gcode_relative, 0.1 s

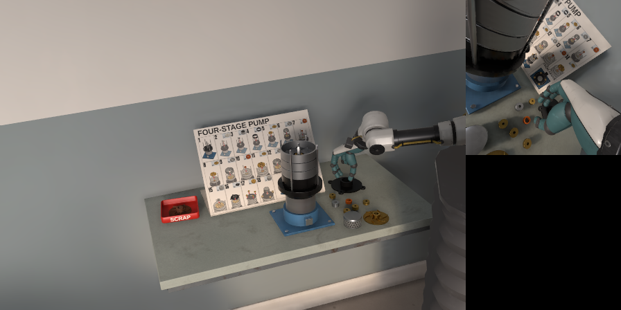R 382 -492 110, -2 1 -100, 85 -53 -2, 30, tips 15 24 124, 24 69 126, 6 69 125, -10 40 66, -22 39 59. Base. Camera 247 947 880, 31 -85 -43, -95 -30 -9

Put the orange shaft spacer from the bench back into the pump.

G91 G1 X-3.7 Y-1.3 Z-16.2 A0.0 B-0.1 C0.8 S30.3
